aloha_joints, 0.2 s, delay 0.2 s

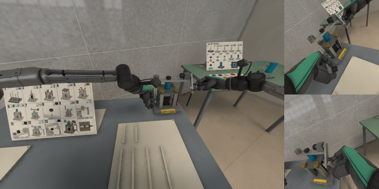R joints 91 56 -77 70 136 -44 7, 686 -227 932, -4 85 -52, 100 4 0, 3, tips 15 34 124, 17 57 126, 6 45 63, -10 43 56, -22 42 51. L joints 124 39 -109 106 78 -48 57, 562 16 895, -6 -17 -98, -93 37 -1, 6, tips 16 -33 124, 16 -63 126, 7 -44 68, -10 -41 61, -21 -41 54. Torso joints 154. Base. Head 6 21. Camera 203 9 1210, 82 10 -57, 10 -99 -3
[2.156, 0.672, -1.894, 1.858, 1.366, -0.838, 1.002, 0.06, 0.016, -0.033, 0.124, 0.016, -0.063, 0.126, 0.007, -0.044, 0.068, -0.010, -0.041, 0.061, -0.021, -0.041, 0.054, 1.589, 0.984, -1.337, 1.221, 2.377, -0.774, 0.127, 0.03, 0.015, 0.034, 0.124, 0.017, 0.057, 0.126, 0.006, 0.045, 0.063, -0.010, 0.043, 0.056, -0.022, 0.042, 0.051, 0.154, 0.000, 0.000, 0.000, 0.107, 0.362]

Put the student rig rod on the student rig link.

[2.157, 0.674, -1.894, 1.860, 1.365, -0.839, 1.003, 0.00, 0.016, -0.036, 0.123, 0.016, -0.058, 0.124, 0.007, -0.044, 0.067, -0.010, -0.041, 0.061, -0.021, -0.040, 0.054, 1.591, 0.991, -1.337, 1.234, 2.374, -0.771, 0.135, 0.00, 0.016, 0.046, 0.120, 0.019, 0.042, 0.120, 0.006, 0.045, 0.063, -0.011, 0.043, 0.056, -0.022, 0.042, 0.051, 0.154, 0.000, 0.000, 0.000, 0.107, 0.362]
